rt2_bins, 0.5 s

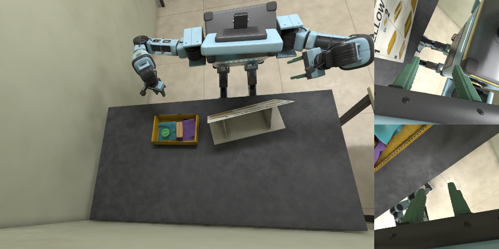R 278 -479 963, 1 0 -100, -39 -92 -1, 40. L 341 211 1179, -31 -59 -75, -85 -18 49, 59. Base. Camera 907 -64 2036, -36 -21 -91, -3 98 -21

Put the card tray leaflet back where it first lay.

0 128 128 128 128 128 128 163 125 130 129 128 128 127 106 128 128 128
